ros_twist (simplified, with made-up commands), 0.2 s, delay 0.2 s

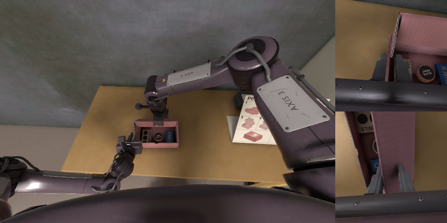R 497 12 175, 11 -1 -99, 99 -8 11, 24. L 449 150 135, 88 -5 -48, -5 -100 2, 16. Base. Camera 128 -4 802, 57 -4 -82, -7 -100 0

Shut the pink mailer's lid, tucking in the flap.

right_twist: {linear: {x: -0.015, y: 0.003, z: -0.017}, angular: {x: -0.02, y: -0.21, z: 0.01}}
right_gripper: {position: 0.020}
left_twist: {linear: {x: -0.019, y: 0.105, z: 0.047}, angular: {x: 0.07, y: 0.48, z: -0.05}}
left_gripper: {position: 0.022}
cmd_vel: {linear: {x: 0.000, y: 0.000}, angular: {z: 0.00}}
